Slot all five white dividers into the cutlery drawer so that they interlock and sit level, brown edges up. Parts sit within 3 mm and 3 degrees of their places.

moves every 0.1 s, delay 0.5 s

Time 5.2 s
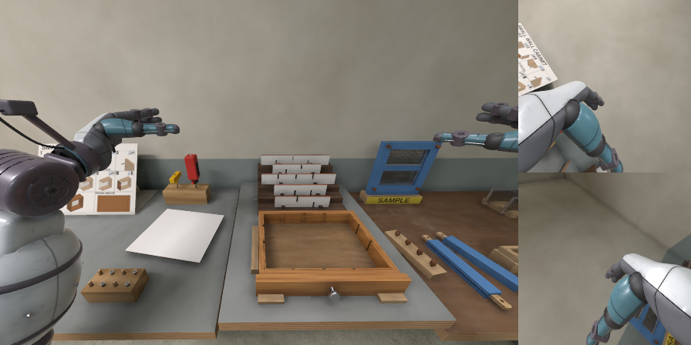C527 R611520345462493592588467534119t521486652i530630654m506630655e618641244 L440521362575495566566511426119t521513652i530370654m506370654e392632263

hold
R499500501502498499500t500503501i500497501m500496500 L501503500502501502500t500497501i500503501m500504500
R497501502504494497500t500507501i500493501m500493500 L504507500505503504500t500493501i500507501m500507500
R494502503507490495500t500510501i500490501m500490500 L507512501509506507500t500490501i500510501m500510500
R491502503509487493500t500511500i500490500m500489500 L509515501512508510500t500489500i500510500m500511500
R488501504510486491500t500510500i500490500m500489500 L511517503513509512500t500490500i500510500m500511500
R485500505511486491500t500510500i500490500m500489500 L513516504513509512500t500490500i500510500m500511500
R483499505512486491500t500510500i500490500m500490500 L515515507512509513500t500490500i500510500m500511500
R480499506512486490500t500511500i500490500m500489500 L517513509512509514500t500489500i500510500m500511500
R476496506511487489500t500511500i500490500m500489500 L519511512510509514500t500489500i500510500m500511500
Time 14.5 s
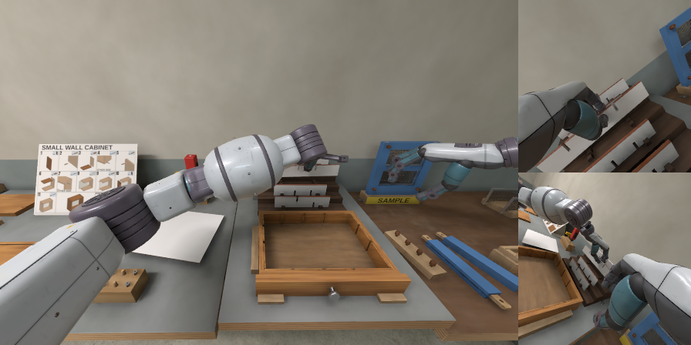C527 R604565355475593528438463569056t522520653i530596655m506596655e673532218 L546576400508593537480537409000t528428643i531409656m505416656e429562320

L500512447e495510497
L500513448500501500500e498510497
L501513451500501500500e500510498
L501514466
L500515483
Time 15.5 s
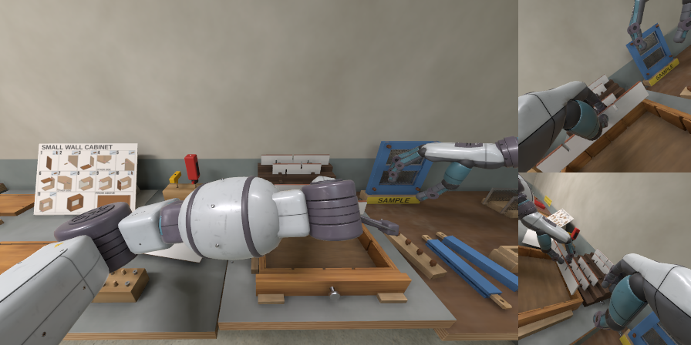C527 R604564355475593528438463569056t522520653i530596655m506596655e673532218 L546584351510591540477541412000t528428643i531409656m505416656e421571317

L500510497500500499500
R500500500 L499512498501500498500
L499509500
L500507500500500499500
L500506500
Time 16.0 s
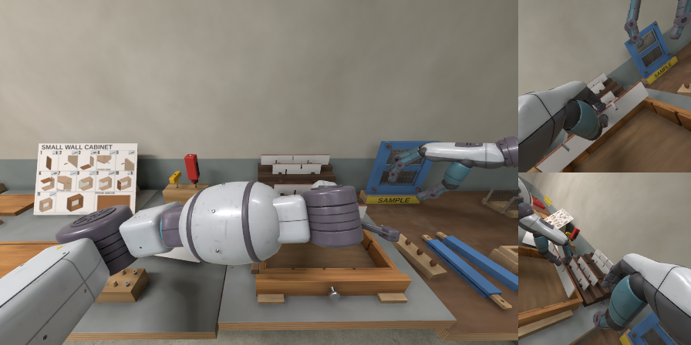C527 R604564355475593528438463569056t522520653i530596655m506596655e673532218 L546586350509592539477540411000t528428643i531409656m505416656e421573316

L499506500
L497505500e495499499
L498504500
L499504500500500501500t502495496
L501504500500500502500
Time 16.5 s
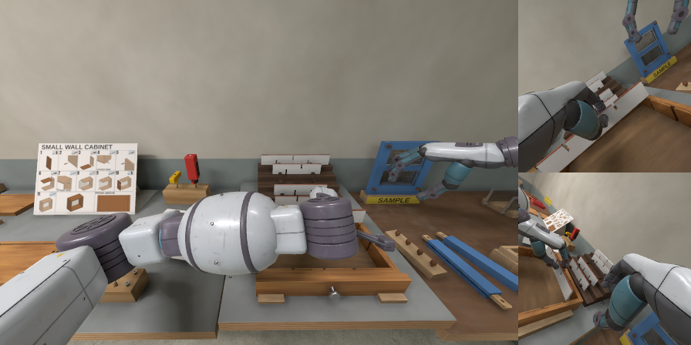C527 R604564355475593528438463569056t522520653i530596655m506596655e673531218 L546591350511591539478541411000t528428643i531409656m505416656e420577315

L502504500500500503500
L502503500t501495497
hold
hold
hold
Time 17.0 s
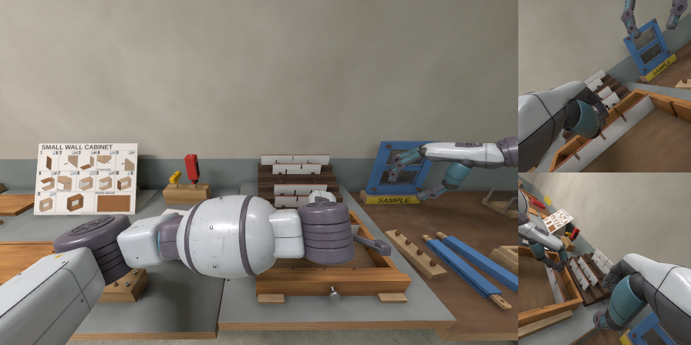C527 R604564355475593528438463569056t522520653i530596655m506596655e673531218 L545593350511591539478541412000t527422639i531413655m506425653e419577314

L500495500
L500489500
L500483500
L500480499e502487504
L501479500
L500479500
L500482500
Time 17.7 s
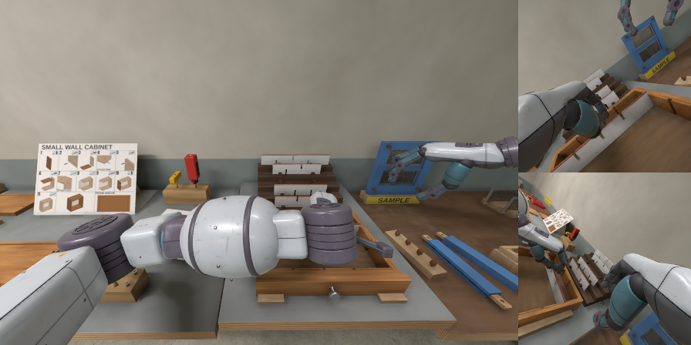C527 R604564355475593528438463569056t522520653i530596655m506596655e673531218 L545594350509592539477540411000t528422639i531413655m506425653e420577315

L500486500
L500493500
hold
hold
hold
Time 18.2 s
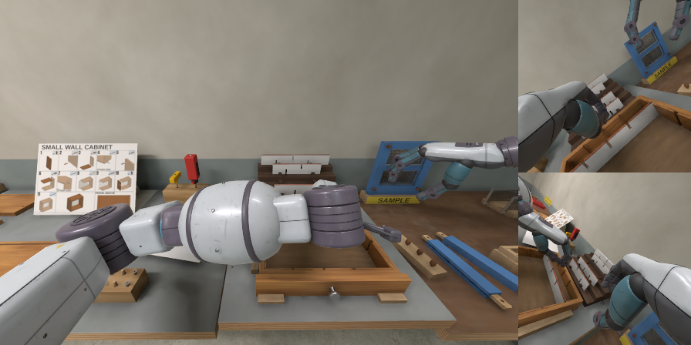C527 R604564355475593528438463569056t522520653i530596655m506596655e673531218 L545584350509591539477540412000t528422639i531413655m506425653e422572316

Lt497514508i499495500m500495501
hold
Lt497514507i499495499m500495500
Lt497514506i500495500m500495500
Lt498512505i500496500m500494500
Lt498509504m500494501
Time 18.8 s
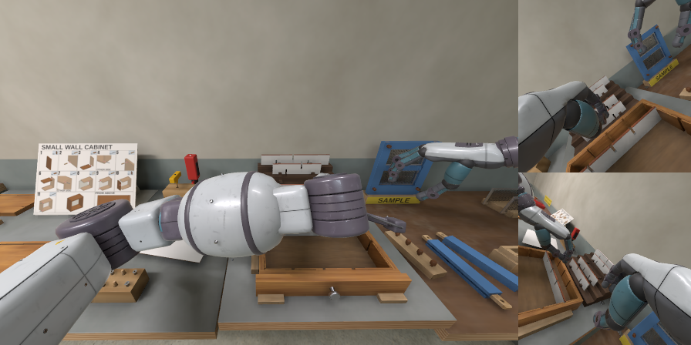C527 R604564355475593528438463569056t522520653i530596655m506596655e673531218 L545580350509592539477540411000t528422639i531413655m506425653e422570317

Lm500494501
hold
hold
L489497501500503500500e484497496
L476494502500505500500e467496492
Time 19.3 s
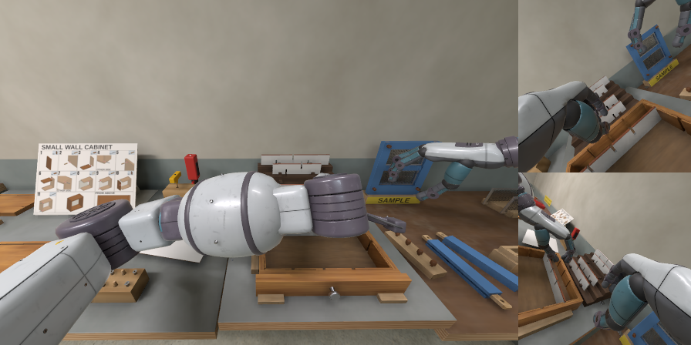C527 R604564355475593528438463569056t522520653i530596655m506596655e673531218 L545580350509591539477540412014t523445651i530405655m506415654e422570317

L460492503499508500500e448497484
L451493504499510499500e437497477
L445492505499511499500e431495470
R498501501 L445492504499511500500e432495466
R489504505500503500500 L445491504499511500500e435494461
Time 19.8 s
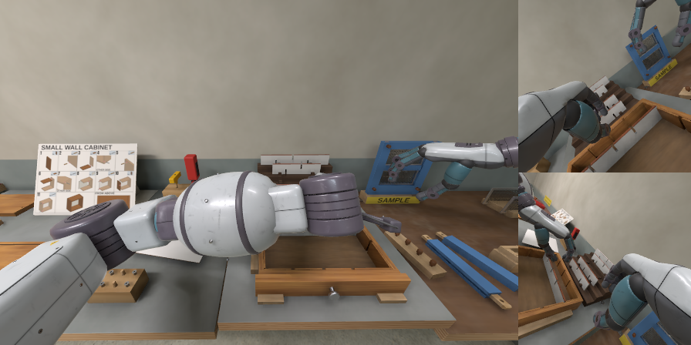C527 R604565355475593528438463569056t522520653i530596655m506596655e673532218 L542580350509591539474540412020t522447652i530404655m506411655e420570316

R478510510500506500500 L446492505498511500500e437493458
R464515516500509500500 L445492505498511499500e441491455
R457518520500511499500 L445492506498511499500e446489454
R452519522500512500500 L445492506499511500500e449488452
R453518522500512500500 L447492505499511500500e457487454
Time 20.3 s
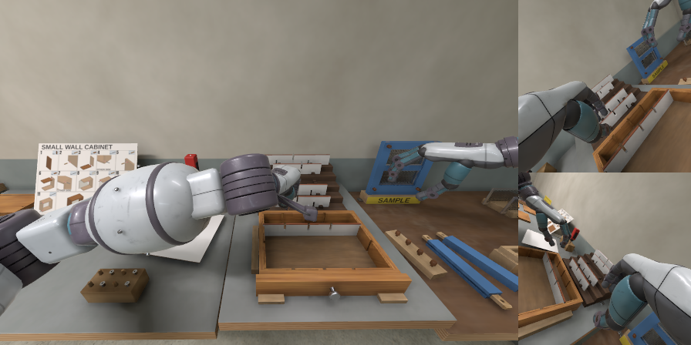C527 R604564356475593528438463569056t522520653i530596655m506596655e673532218 L518576352516592536459540418020t522447652i530404655m506411655e390567305

R453518522500512500500 L454493504499510499500e467489460
R453519522501512499500 L464494504499507499500
R452519523501513499500 L480497503499504500500
R452519523500513499500e470549557 L493500501
R452519523500513500500e465544557
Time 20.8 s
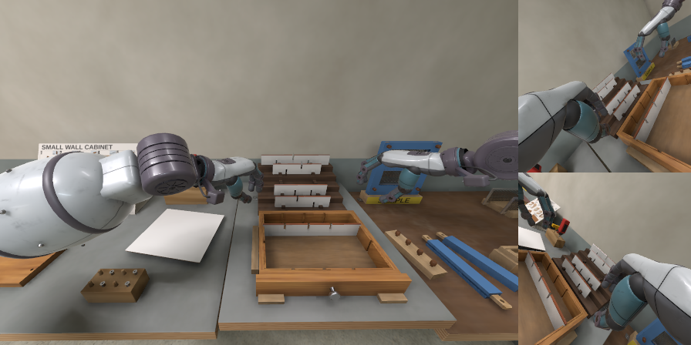C527 R584573365480593531451463579056t522520653i530596655m506596655e673543232 L491572354522592531444538427020t522447652i530404655m506410655e361562282

R453518522501512500500e461541553
R459516518501510499500
R468512514500508499500
R482507508500505499500
hold
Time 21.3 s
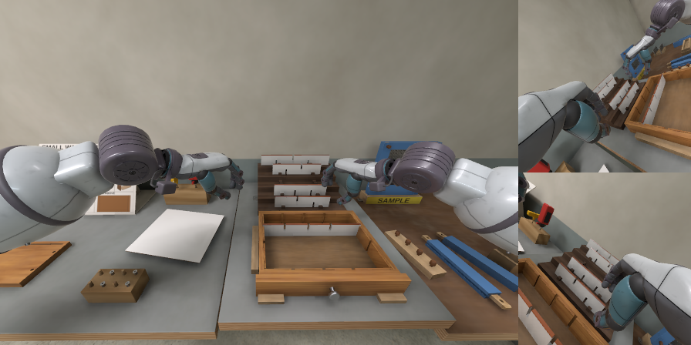C527 R561582376487593534469464588056t522520653i530596655m506596655e662569259 L478570355525593528438538431020t522447652i530404655m506410655e350559269

hold
hold
hold
Re505489500
Re509479500
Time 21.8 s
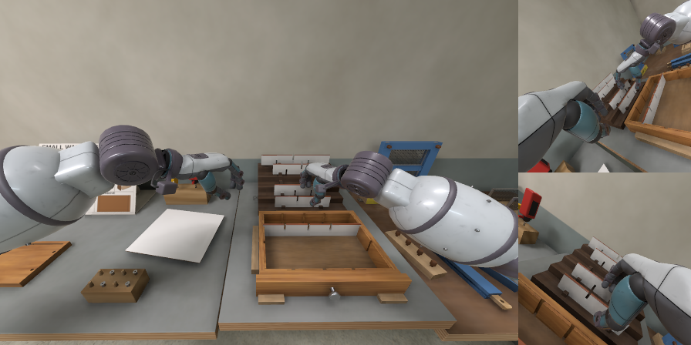C527 R545589383492593535481464591056t522520653i530596655m506596655e646584279 L478570355525593528438538431020t522447652i530404655m506410655e351559269

Re510474500
Re509475499
Re508476499
Re506477500
Re506478500
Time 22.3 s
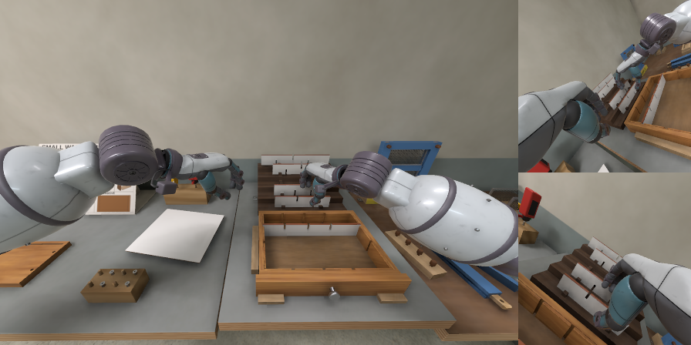C527 R545588383493593536481464591056t522520653i530596655m506596655e647583279 L478570355525593528438538431020t522447652i530404655m506410655e350559269

Re505478500
Re504480500
Re504479500
R500500500e505479499
Re503480500
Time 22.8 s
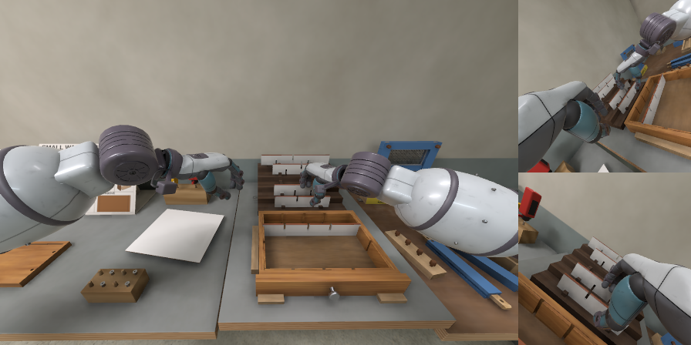C527 R545589383493593536481464591056t522520653i530596655m506596655e651570279 L478570355525593528438538431020t522447652i530404655m506410655e350559270

Re501481501
Re502481500
Re503481499
Re501481500
Re501481500
